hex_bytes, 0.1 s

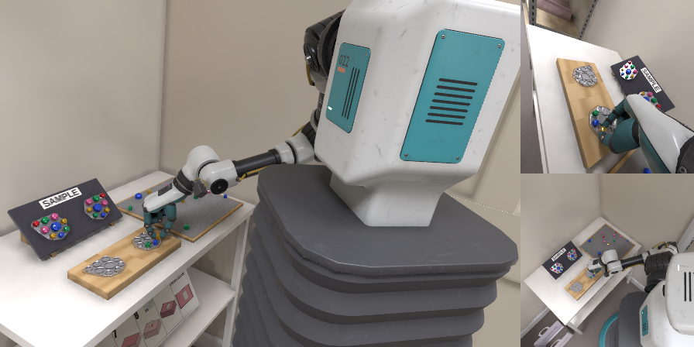R -186 547 827, 0 100 0, -97 0 -24, 0, tips 15 35 124, 16 57 125, 7 44 63, -10 42 56, -22 41 51. Base. Camera 591, 6 38 92, 99 -15 0

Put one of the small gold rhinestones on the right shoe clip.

7FF7FF814800800800FFF800800800800800800800800800800800800800800800800800800
